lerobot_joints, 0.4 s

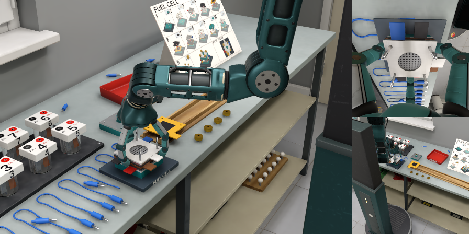R joints -33 -2 94 -36 -74 -115, 385 122 56, 0 0 -100, -88 47 0, 95, tips 0 -60 153, 50 29 152, -43 25 152. Torso joints 819. Base. Camera -341 933 744, 53 -70 -48, -80 -60 0
{"j1.pos": -32.7, "j2.pos": -1.7, "j3.pos": 94.0, "j4.pos": -35.9, "j5.pos": -73.6, "j6.pos": -114.6, "grip.pos": 64, "thumb_x.pos": 0.0, "thumb_y.pos": -59.6, "thumb_z.pos": 152.5, "index_x.pos": 49.5, "index_y.pos": 28.6, "index_z.pos": 152.4, "middle_x.pos": -43.4, "middle_y.pos": 25.1, "middle_z.pos": 152.4, "t1.pos": 819.3, "forward.pos": 0.0, "left.pos": 0.0, "turn_left.pos": 0.0}

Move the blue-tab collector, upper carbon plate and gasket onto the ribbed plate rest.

{"j1.pos": -32.7, "j2.pos": -1.8, "j3.pos": 96.5, "j4.pos": -35.4, "j5.pos": -75.5, "j6.pos": -116.0, "grip.pos": 54, "thumb_x.pos": 0.0, "thumb_y.pos": -47.4, "thumb_z.pos": 152.1, "index_x.pos": 34.5, "index_y.pos": 17.6, "index_z.pos": 151.4, "middle_x.pos": -34.6, "middle_y.pos": 19.2, "middle_z.pos": 150.8, "t1.pos": 819.4, "forward.pos": -0.1, "left.pos": 0.0, "turn_left.pos": 0.0}
